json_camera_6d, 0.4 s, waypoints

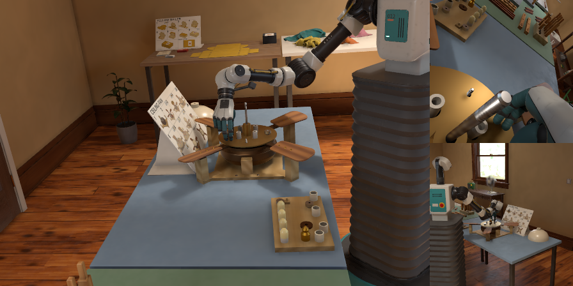R 58 -30 1730, 10 92 38, -20 39 -90, 33, tips 17 22 125, 24 71 125, 6 70 126, -10 40 66, -21 39 59. Base. Camera 1524, -9 -92 -38
{"arm": {"position": [0.058, -0.030, 1.730], "rotation": [0.975, -0.010, -0.224, -0.203, 0.389, -0.899], "gripper": 0.033, "thumb": [0.017, 0.022, 0.125], "index": [0.024, 0.071, 0.125], "middle": [0.006, 0.070, 0.126], "ring": [-0.010, 0.040, 0.066], "little": [-0.021, 0.039, 0.059]}, "base": [0.000, 0.000, 0.000]}

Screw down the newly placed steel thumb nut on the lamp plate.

{"arm": {"position": [0.029, -0.028, 1.732], "rotation": [0.974, -0.009, -0.225, -0.204, 0.389, -0.898], "gripper": 0.031, "thumb": [0.015, 0.024, 0.124], "index": [0.024, 0.071, 0.125], "middle": [0.006, 0.070, 0.126], "ring": [-0.010, 0.040, 0.065], "little": [-0.022, 0.040, 0.059]}, "base": [0.000, 0.000, 0.000]}
